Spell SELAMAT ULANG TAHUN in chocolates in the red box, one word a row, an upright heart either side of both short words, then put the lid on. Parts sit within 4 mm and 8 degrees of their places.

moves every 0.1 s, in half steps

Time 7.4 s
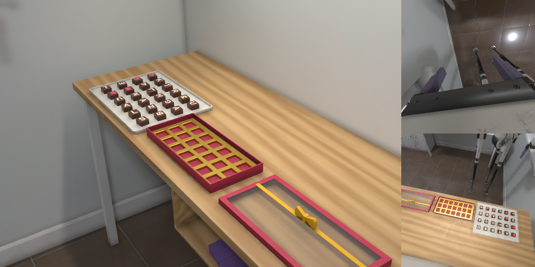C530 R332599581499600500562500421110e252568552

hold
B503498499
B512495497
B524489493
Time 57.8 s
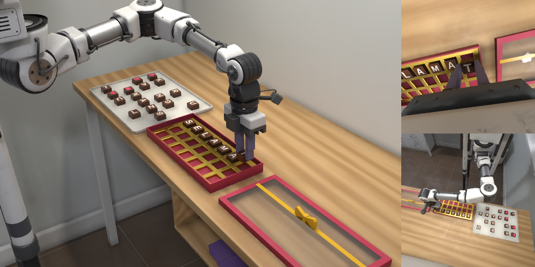C530 R517665508500600500553500415029e457593573

hold
R500512500
R500522500500502500500
R500528500
R500524500
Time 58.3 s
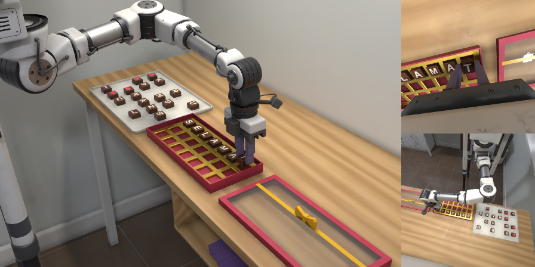C530 R517668508500600500552500415029e457595573

R500520500
R501516501
R500512500
R500510500500500500506
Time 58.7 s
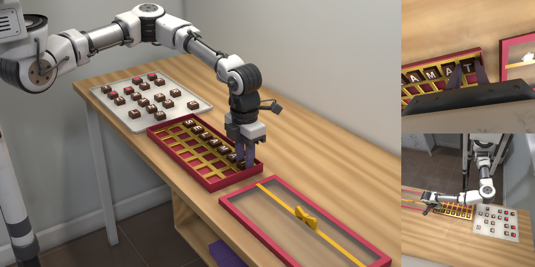C530 R517672508500600500552500415029e457597573

hold
hold
hold
hold
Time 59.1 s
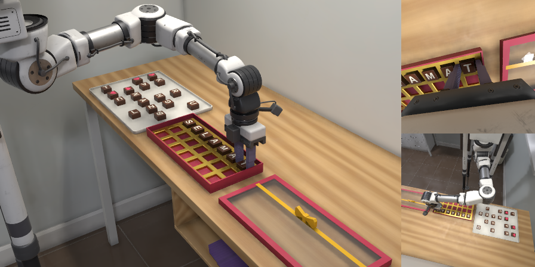C530 R517673508500600500552500415035e457597573

hold
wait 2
R500480500
R497460503500498500500e494472503
R488452522500494500500
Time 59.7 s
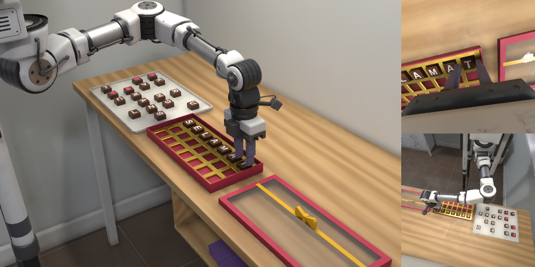C530 R517668508500600500553500415035e457595573

R478458548500486500507
R463470580499478501500
R453480603500472500500e415478564
R444490619500468500500e399482568
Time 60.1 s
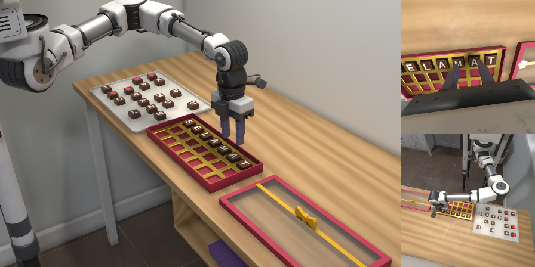C530 R509662525501600500566500425042e445590583

R440498623501466501500e391484564
R437502626500464503500e392494554
R439500628499464501500e389492545
R439500628500466500500e389494537
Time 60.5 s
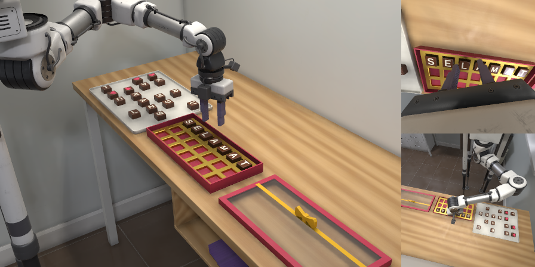C530 R497662551500600499583500444042e423588594

R439500628500466500500e391494528
R439500628501466501500e399496519
R439500628501464501500e402498514
R439500628501464501500e407498508
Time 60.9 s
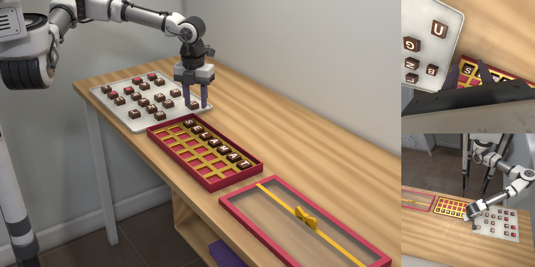C530 R484662576500600500594500465042e401587599

R439500628500464500500e415496502
R439500628500466500500e423500498
R440500626500466500500e433502496
R440500626501466501500e445504496
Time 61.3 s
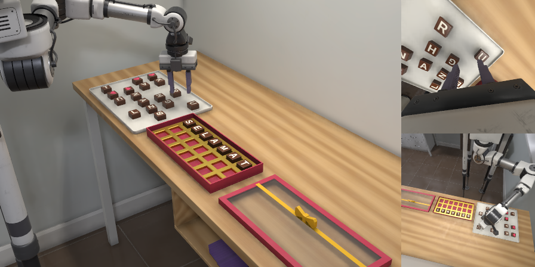C530 R472662602500600499599500489042e384588599

R439500628501464501500e449504494
R439500628500464500500e462504495
R439500628501466499500e469508496
R439502628503466500500e480512498
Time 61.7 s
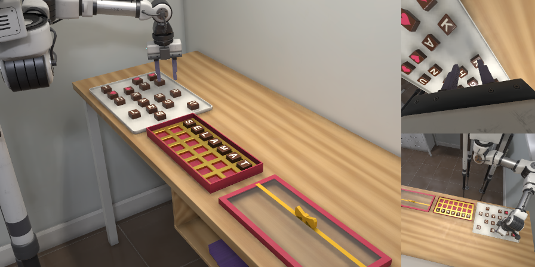C530 R459662628500600499599500514042e376589598

R440506626501466501500e490514499
R441510622501466501500e501514501
R446514613500468500500e509520502
R455518592500474500500e513522504
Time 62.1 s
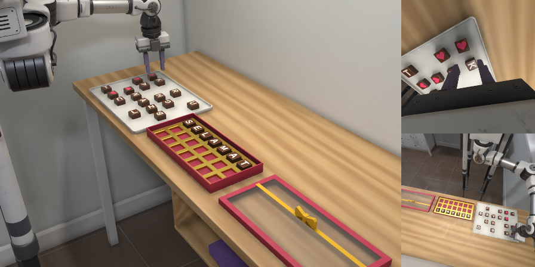C530 R447664652500600499593500536042e376592599

R469520567501482501500e514518502
R485514535503490500500e509508502
R496506513
hold
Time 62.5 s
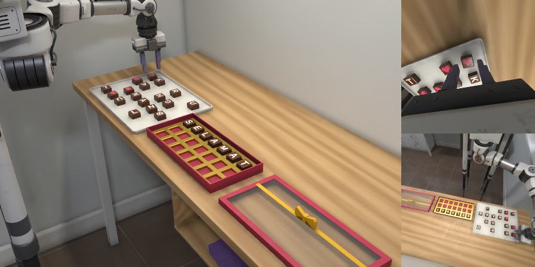C530 R444666658500600500591500542042e378595599

hold
hold
R500514500
R499526499
R500532497
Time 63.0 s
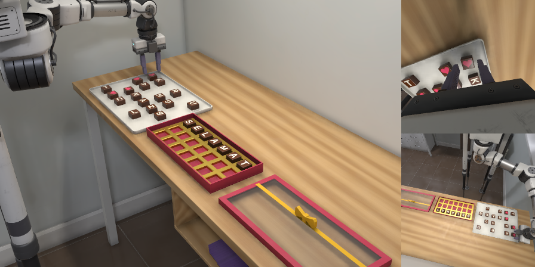C530 R444669658500600500591500542042e378596599

R500528497500500500485
R500518500
R500508500
R500502500
